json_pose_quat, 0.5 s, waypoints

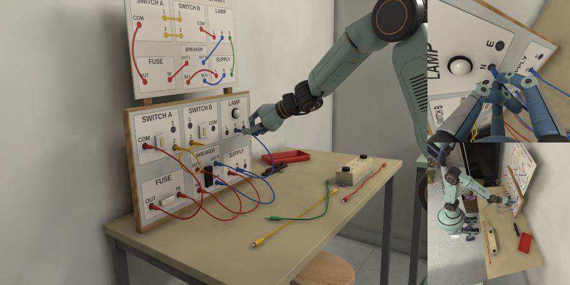R 588 -111 212, 88 9 -47, -48 15 -87, 12, tips 0 28 101, 7 0 142, -7 0 142. Base. Camera -84 804 425, 65 -73 -21, -75 -66 -6
{"arm": {"position": [0.588, -0.111, 0.212], "rotation": [0.416, -0.577, 0.632, -0.306], "gripper": 0.012, "thumb": [0.000, 0.028, 0.101], "index": [0.007, 0.000, 0.142], "middle": [-0.007, 0.000, 0.142]}, "base": [0.000, 0.000, 0.000]}

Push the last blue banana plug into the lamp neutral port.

{"arm": {"position": [0.600, -0.113, 0.213], "rotation": [0.453, -0.544, 0.609, -0.356], "gripper": 0.011, "index": [-0.006, -0.003, 0.133], "middle": [0.006, -0.002, 0.134]}}
